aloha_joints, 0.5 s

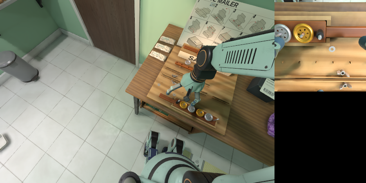R joints -12 2 128 -4 40 -33, 322 71 96, -1 -1 -100, 67 75 -1, 132, tips 0 -71 148, 65 38 147, -65 38 147. Torso joints 169. Base. Camera 37 228 615, 39 12 -91, 29 -96 0
[-0.216, 0.040, 2.228, -0.072, 0.696, -0.575, 0.93, 0.000, -0.071, 0.148, 0.065, 0.038, 0.147, -0.065, 0.038, 0.147, 0.169, 0.000, 0.000, 0.000]

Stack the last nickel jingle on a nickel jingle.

[-0.233, 0.048, 2.214, -0.145, 0.694, -0.563, 1.00, 0.000, -0.082, 0.146, 0.071, 0.041, 0.146, -0.071, 0.040, 0.146, 0.169, 0.000, 0.000, 0.001]
